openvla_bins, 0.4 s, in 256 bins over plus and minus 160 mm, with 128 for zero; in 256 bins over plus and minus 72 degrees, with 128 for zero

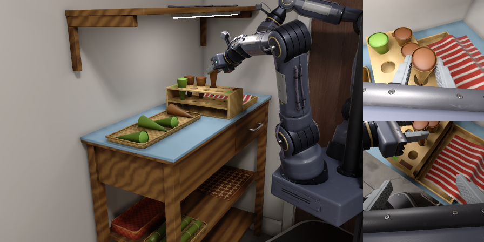R 298 -296 1434, -57 80 18, -11 -30 95, 110. L 134 -209 1440, -43 26 86, 86 -17 48, 38. Base. Camera 412, -2 -95 -30

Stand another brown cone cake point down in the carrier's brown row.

128 128 128 128 128 128 255 128 158 138 128 128 128 123 128 128 128
